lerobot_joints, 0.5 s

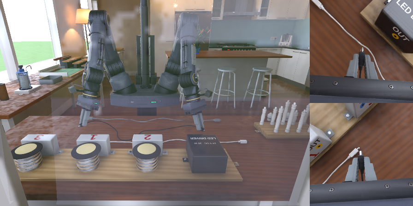R joints -22 40 -30 106 -40 24 71, 519 -269 87, 30 -25 -92, -63 -78 1, 12. L joints -15 42 -22 103 -48 25 78, 534 275 70, 30 25 -92, 63 -78 0, 12. Torso joints 517. Base. Camera 1311 66 482, -94 0 -35, 0 100 -1
{"right_j1.pos": -22.3, "right_j2.pos": 39.6, "right_j3.pos": -30.2, "right_j4.pos": 106.1, "right_j5.pos": -39.7, "right_j6.pos": 24.1, "right_j7.pos": 71.5, "right_grip.pos": 11, "left_j1.pos": -14.6, "left_j2.pos": 41.5, "left_j3.pos": -22.5, "left_j4.pos": 102.9, "left_j5.pos": -48.2, "left_j6.pos": 25.4, "left_j7.pos": 77.8, "left_grip.pos": 11, "t1.pos": 516.5, "forward.pos": 0.0, "left.pos": 0.0, "turn_left.pos": 0.0}

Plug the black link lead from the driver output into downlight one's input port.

{"right_j1.pos": -19.9, "right_j2.pos": 39.8, "right_j3.pos": -19.5, "right_j4.pos": 105.1, "right_j5.pos": -44.5, "right_j6.pos": 22.1, "right_j7.pos": 59.3, "right_grip.pos": 0, "left_j1.pos": -3.5, "left_j2.pos": 39.7, "left_j3.pos": -10.8, "left_j4.pos": 100.9, "left_j5.pos": -50.1, "left_j6.pos": 21.8, "left_j7.pos": 53.6, "left_grip.pos": 0, "t1.pos": 517.5, "forward.pos": 0.0, "left.pos": 0.0, "turn_left.pos": 0.0}
